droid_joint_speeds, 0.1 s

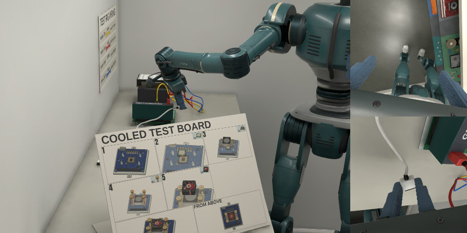R joints 75 1 99 103 83 88 117, 212 -519 116, -37 14 -92, -63 -76 13, 23. L joints 127 45 -103 120 -61 89 -108, 350 155 353, 0 0 -100, 0 -100 0, 110. Torso joints 493. Base. Camera 1779 314 678, -83 -45 -33, -49 87 3

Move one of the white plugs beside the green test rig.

[-0.28, -0.11, 0.33, -0.21, 0.24, -0.17, 0.60, 1.00, 0.00, -0.01, 0.00, 0.00, 0.00, 0.00, 0.00, 0.00, 0.000, 0.000, 0.000, 0.00]
